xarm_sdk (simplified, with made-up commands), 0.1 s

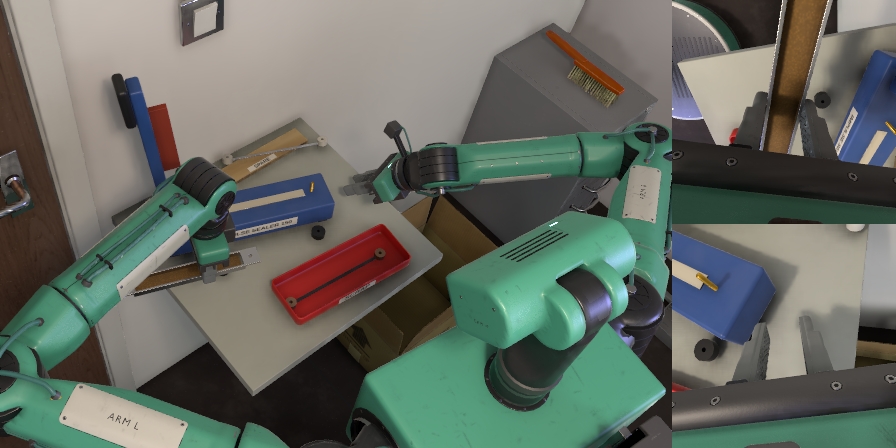R 614 -193 61, 60 37 -71, 44 -89 -10, 29. L 521 182 155, 0 1 -100, 98 -19 0, 31. Base. Camera -94 466 1216, 45 -40 -80, -53 -84 12
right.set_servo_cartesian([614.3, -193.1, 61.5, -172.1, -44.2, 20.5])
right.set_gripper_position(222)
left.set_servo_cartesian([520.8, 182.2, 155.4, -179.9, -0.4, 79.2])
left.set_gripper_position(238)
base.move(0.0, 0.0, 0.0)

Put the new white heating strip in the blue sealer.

right.set_servo_cartesian([664.3, -201.6, 62.3, -170.9, -45.0, 18.2])
left.set_servo_cartesian([521.1, 182.3, 155.8, -179.9, -0.4, 79.2])
left.set_gripper_position(158)
